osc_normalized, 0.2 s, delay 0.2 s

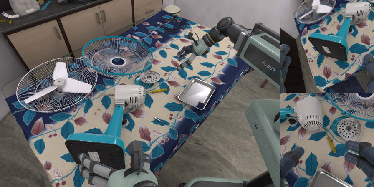R 381 -555 961, 69 7 -72, -6 -99 -15, 71, tips 0 -50 146, 12 38 140, -12 38 140. L 591 -25 1082, 48 -61 -63, -88 -31 -37, 126, tips 0 75 145, 12 -74 147, -12 -74 147. Camera 514 117 1488, 6 -66 -75, -100 -7 -2

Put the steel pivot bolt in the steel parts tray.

[0.170, 0.208, -0.102, 0.015, 0.168, -0.076, 0.34, 0.000, 0.047, -0.050, 0.000, -0.023, 0.001, 0.000, -0.023, 0.001, 0.002, 0.001, -0.001, 0.000, 0.000, 0.000, -1.00, 0.000, 0.000, 0.000, 0.000, 0.000, 0.000, 0.000, 0.000, 0.000]
